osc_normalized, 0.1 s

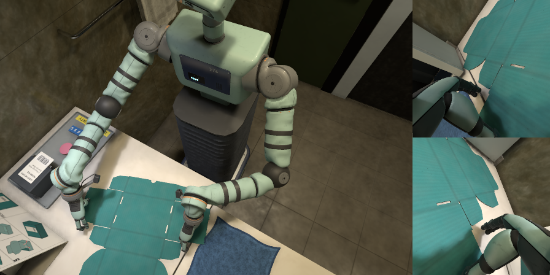R 662 -217 852, -2 -16 -99, 85 52 -10, 81, tips 13 -10 103, 18 89 104, 3 90 105. L 548 164 849, -11 12 -99, -99 -2 10, 81, tips 13 10 103, 18 -89 104, 3 -90 105. Base. Camera 620 285 1757, -43 -24 -87, -45 89 -2

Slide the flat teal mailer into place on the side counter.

[-0.001, 0.002, -0.016, 0.000, 0.000, 0.000, -1.00, 0.000, 0.000, 0.000, 0.000, 0.000, 0.000, 0.000, 0.000, 0.000, -0.001, 0.000, -0.016, 0.000, 0.000, 0.000, -1.00, 0.000, 0.000, 0.000, 0.000, 0.000, 0.000, 0.000, 0.000, 0.000, 0.000, 0.000, 0.000]
